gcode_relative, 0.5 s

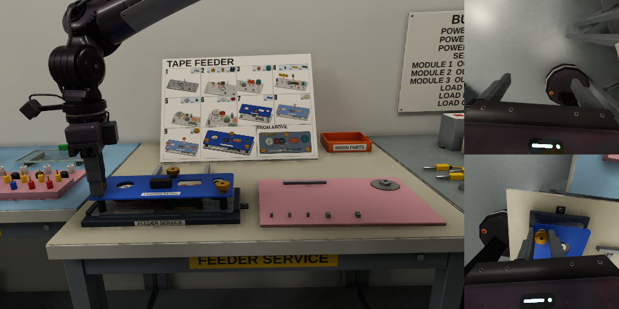R 551 6 69, 0 0 -100, 78 -63 0, 24. L 486 356 158, 0 0 -100, 0 -100 0, 110. Base. Camera -14 278 307, 63 -71 -31, -76 -65 -4

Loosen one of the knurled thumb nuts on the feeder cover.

T1 G91 G1 X0.1 Y0.2 Z0.4 A-0.1 B-0.1 C47.0 S0.3
